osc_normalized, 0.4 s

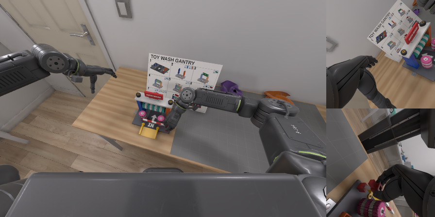R 369 -21 86, 12 41 -90, -96 28 0, 15, tips 12 23 105, 19 50 105, 6 50 105, -9 36 47, -18 35 43. L 503 279 253, 0 0 -100, -82 57 0, 81, tips 12 23 95, 18 -102 96, 3 -103 97, -11 -103 94, -24 -97 79. Base. Head 0 56. Camera 124 2 622, 55 0 -83, 1 -100 0

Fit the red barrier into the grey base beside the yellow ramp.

[-0.004, 0.002, -0.065, 0.000, 0.000, 0.000, 0.99, 0.000, 0.000, 0.000, 0.000, 0.000, 0.000, 0.000, 0.000, 0.000, 0.000, 0.000, 0.000, 0.000, 0.000, 0.000, 0.000, 0.000, 0.000, 0.000, 0.000, 0.000, -1.00, 0.000, 0.000, 0.000, 0.000, 0.000, 0.000, 0.000, 0.000, 0.000, 0.000, 0.000, 0.000, 0.000, 0.000, 0.000, 0.000, 0.000, 0.000, 0.000, 0.000]
